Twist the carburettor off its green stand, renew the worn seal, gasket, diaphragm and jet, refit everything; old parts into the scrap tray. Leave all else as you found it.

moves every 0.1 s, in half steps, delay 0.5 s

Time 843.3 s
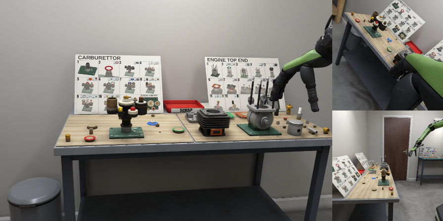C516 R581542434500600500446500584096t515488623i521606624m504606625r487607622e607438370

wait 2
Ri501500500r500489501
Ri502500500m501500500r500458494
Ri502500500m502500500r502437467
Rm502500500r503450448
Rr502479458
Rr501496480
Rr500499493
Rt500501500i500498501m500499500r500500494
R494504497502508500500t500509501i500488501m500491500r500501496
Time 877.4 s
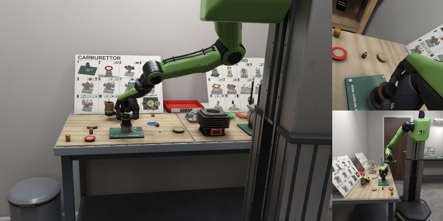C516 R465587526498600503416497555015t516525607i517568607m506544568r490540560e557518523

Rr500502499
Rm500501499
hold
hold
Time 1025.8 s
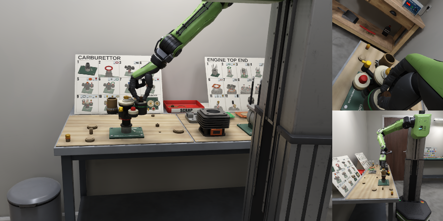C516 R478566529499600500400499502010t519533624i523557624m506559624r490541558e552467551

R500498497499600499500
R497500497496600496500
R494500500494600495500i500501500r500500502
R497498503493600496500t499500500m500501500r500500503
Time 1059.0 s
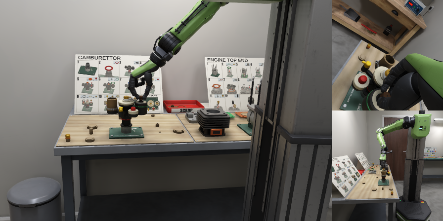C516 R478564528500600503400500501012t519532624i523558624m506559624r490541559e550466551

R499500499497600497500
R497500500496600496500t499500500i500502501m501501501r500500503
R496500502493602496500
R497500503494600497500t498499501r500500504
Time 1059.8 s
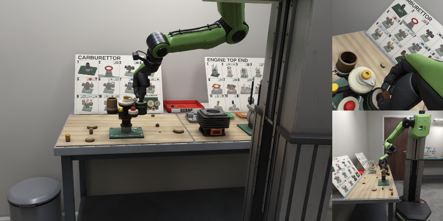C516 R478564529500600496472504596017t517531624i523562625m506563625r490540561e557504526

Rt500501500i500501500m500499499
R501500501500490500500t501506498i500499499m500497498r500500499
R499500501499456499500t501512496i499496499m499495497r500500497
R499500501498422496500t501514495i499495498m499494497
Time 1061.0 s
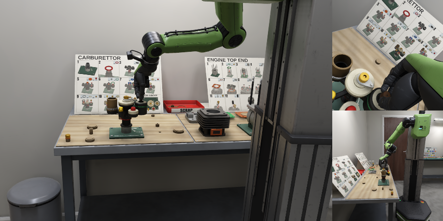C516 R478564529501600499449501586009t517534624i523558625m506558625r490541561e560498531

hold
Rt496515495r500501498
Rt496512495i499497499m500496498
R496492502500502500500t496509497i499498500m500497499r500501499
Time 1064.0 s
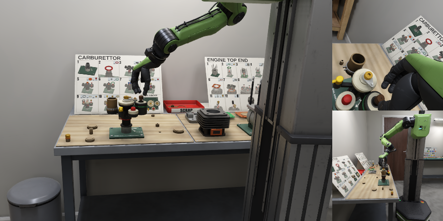C516 R479560529498600500440499580023t515527625i524566626m506566625r490540566e560490537

R504506501500564500500
R501504501501542499500
R500502503501518499500
R501500501
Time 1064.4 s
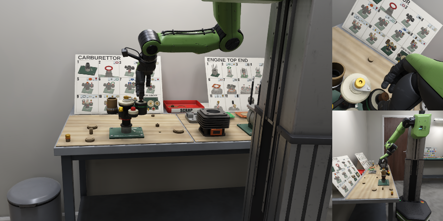C516 R478563529498600496502505600023t515527625i524566626m506566625r490540566e551509521

hold
hold
Rt500506500i500494500m500495500
R500500500500498500500
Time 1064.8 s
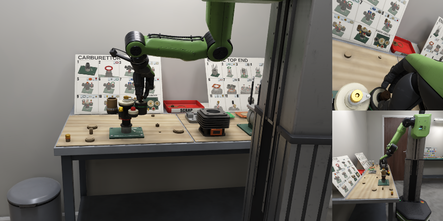C516 R478564529497600497535504594023t515527625i524566626m506566625r490540566e544514517

Rt500506500i500493500m500495500
R501498501500492500500t500501500i499498500m500499500
R500498503499458499500t500506498i499497499m500498499r500500499
R499500501498420496500t501512496i499495498m500496498r500500497
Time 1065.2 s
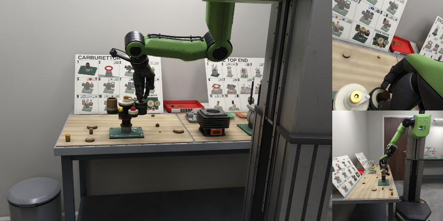C516 R478564529497600497535504594021t515529625i524565626m506565625r490540566e544514517

R500500500501402499500t501518494i499493497m500493497
R501500499504400501500r500500497
R501500499506398503500t499518494i499494498r500500497
R503500500507398504500
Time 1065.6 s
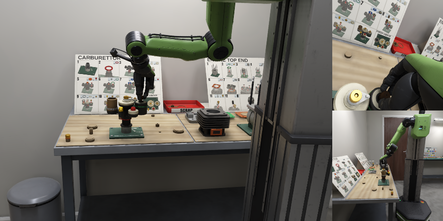C516 R478564529498600496521504598013t515532625i523559626m506561625r490540566e547512519

R503500500506398503500r500500497
R501500501503398500500
R499502501504398496500i498493497r500501497
R497502500507404495500t498512496i499495498
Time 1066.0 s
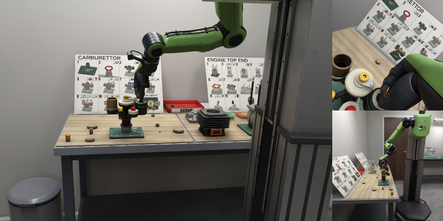C516 R478564529501600499449501586009t517533624i523557625m506558624r490540562e560498531

R499500501504440496500t499504499i500498500m500498500r500500501
Rt500499500i500501500m500501500
Rt500498500i500502500m500502500
R500502500499508501500t500497500i500504500m500504500
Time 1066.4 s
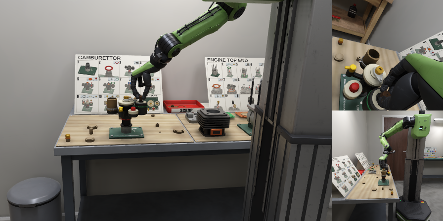C516 R478564529500600503404500527008t517534624i524557625m506559624r490541559e556473548

R500502500494542503500
R501500501493580505500m500501500
R501498501496596504500t499499500i500502500m500501500r500500502
R501498499499600501500i500502500r500499504
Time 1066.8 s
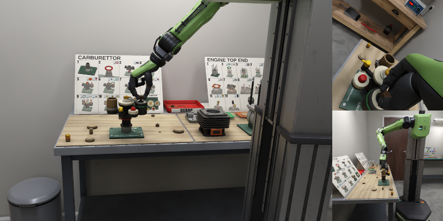C516 R478564529501600505400501501012t518532625i524558625m506560624r490541559e551466551

R499500499497602497500t498499500i500502500r500500505
R497500500496600496500m500501501r500500504
R496498502494600497500t499500500
R499498504496600499500
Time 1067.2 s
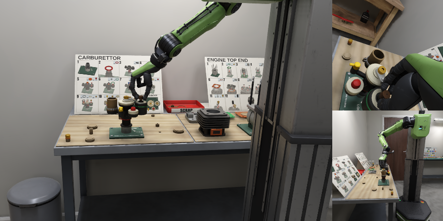C516 R478564529500600500418499557017t517530624i524562625m506563625r490540561e559479544

R502498504499600501500r500500501
R503498503501594501500t500505500i500496500m500495500
R501498501503558500500m500494500
Rt500505500i500495500
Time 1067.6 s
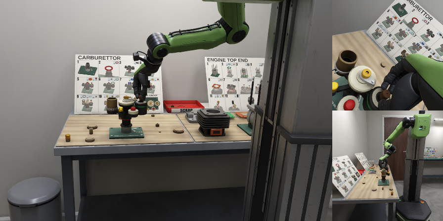C516 R478564529500600496471504596019t515529624i524564625m507564625r490540565e557504526

Rt500504499i499499500m500498499
R501500501499492499500t500510497i499497499m499496498r500500497
R500500503499456499500t501516495i499495498m499494497
R499500501500420497500t501516495i499494498r500500497
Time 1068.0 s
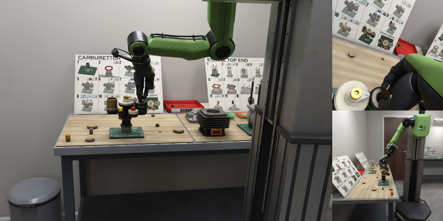C516 R478564529497600497533504594013t515533625i524561625m507560626r490540566e545514517

R500500500501402499500t502517494i499494498m500494497r500500497
R500500500504398501500m500495497r500500497
R500500500506398503500t501516494r500500497
R500500500507398504500r500500497
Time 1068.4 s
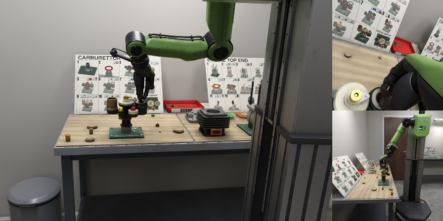C516 R478564529498600496521504598010t515534624i523559625m506558625r490540564e547512518

R500500500506398503500
R500500500501404501500r500501498
R500500500499440499500
R500500500499478499500
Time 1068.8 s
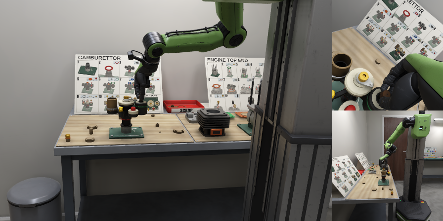C516 R478564529501600499449502586009t516534624i524559625m506558625r490540560e560498531

R499500499r500501499
hold
Rt499510497i499496499m500496499r500501498
R497494500t499505498i499498499m500498499
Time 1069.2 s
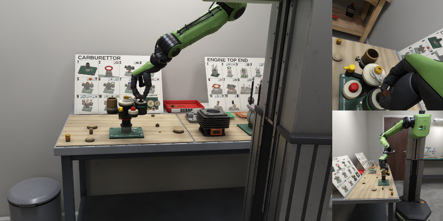C516 R479564529500600501408500540009t516535624i524559625m506558625r490541558e558476546

R497486500499504499500t499504499m500499500r500501500
R497474500499516499500
R500470500500522500500t500503499i500498499r500500502
R501480499501516499500t500502499r500499502
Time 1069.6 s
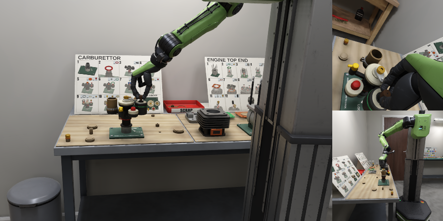C516 R479564529500600500408500538009t515535624i524560625m506559625r490542556e557475546

R501492499r500499503
Ri500499500
R500500500500500500500m501499499
R502500504500502500500r500499501
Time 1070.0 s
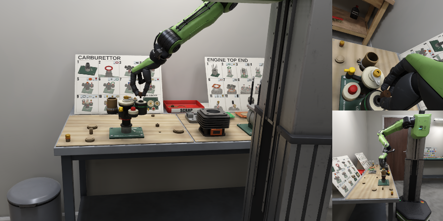C516 R478559529500600500412500547010t514534624i523560625m506560625r490543557e553470550

R512500522504514498500
R523500543510530495500t501503500
R534500561513540495500i499498499
R541500573517544497500t501504499
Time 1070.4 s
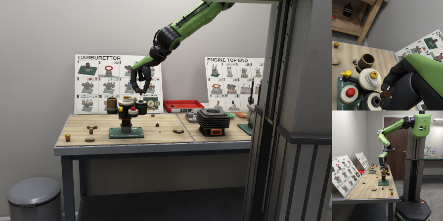C516 R478559529500600500413500549011t514534624i524560625m506560625r490542559e553469550

R547504587521546498500t500505499m499498500r500501499
R553508598524546498500i500497499m499497499
R558510605525544499500t500506498r500501498
R561512611524542500500
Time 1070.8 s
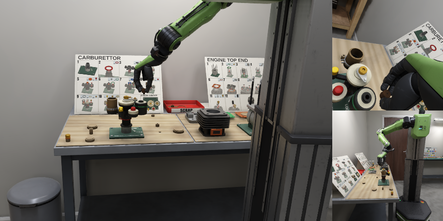C516 R483559538504600506424499565011t515534624i524560625m507560625r490541560e551466551

R561512614521536503500t501505498
R561510614519532506500t501505499
R557510615516526506500
R554510618512522508500
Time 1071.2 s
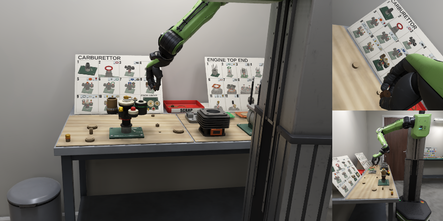C516 R496561562510597522454485588010t515535624i524560625m506559625r490542558e551465551

R551508621506514511500
R547504620499508510500
R538502612490498510500
R531502602482492511500
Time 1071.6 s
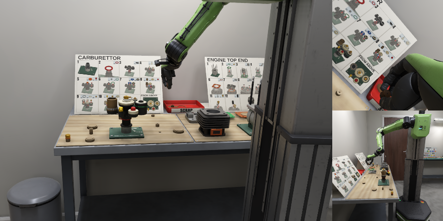C516 R508563585512594531474473593010t515534624i524560625m506559625r490542558e552465551

R523500592481486512500
R519500583485482513500
R518502569492482512500
R513504550499486513500
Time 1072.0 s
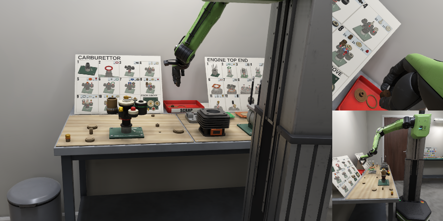C516 R518565611506596529482473595010t515534624i524560625m506559625r490542558e553464551

R505504527502492507500
hold
hold
Rt500503499m500499500
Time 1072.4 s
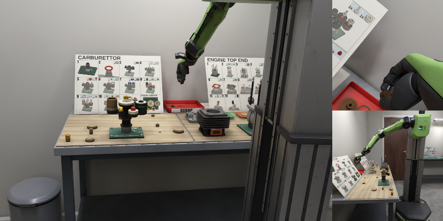C516 R523565629495598517473482595010t515534624i524560625m506559625r490542558e553472549

R500500500r500500501
R500508500e500508500
R500520500t500504499i499498500e500522500
R500534500e500536500
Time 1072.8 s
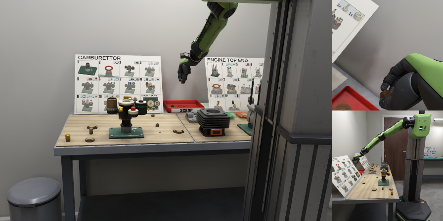C516 R524566632491598518470480593010t515534624i524560625m506559625r490542558e552478547

R499544501e497548497
R499554501e494560495
R500550500e496556496
R500546500e497548497
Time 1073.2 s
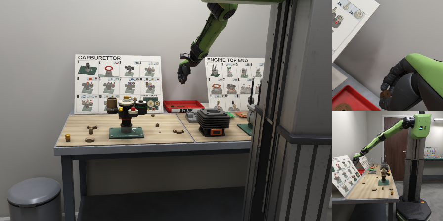C516 R524568632491598518471480593011t515534624i524560625m506560625r490542559e552481546

R500544500e499546499
R500544500e499546499
R499544501e499546499
R499542501e500544500
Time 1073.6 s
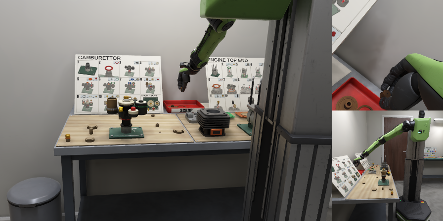C516 R524580632491598518470480593011t515534624i523560625m506560625r490542559e551492546

R500542500e500542500
R501534501e503534503
R500522500e503520506
Re503506506
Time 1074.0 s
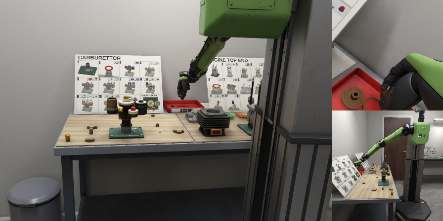C516 R524589632491598518470480593011t515534624i523560625m506560625r490542559e551502546

R499500499
hold
R501502499
hold
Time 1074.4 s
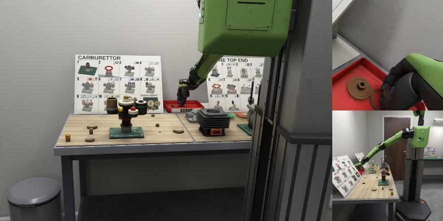C516 R524597633491598518471480593011t515534624i523560625m506560625r490542559e552509546

Rt500503499
Rt500501500i500499500m500499500
Rt500499500i500501500m500501500
Rt500498500i500502500m500502500
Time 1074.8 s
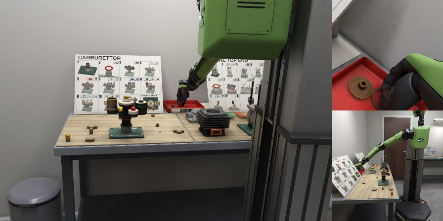C516 R524597632491598518470480593011t515534624i523560625m506560626r490542559e552509547

Rt500497500i500504500m500504500
Rt500495500i500505500m500505500
Rt500495500i500505500m500506500r500499503
Rt500496500r500499505
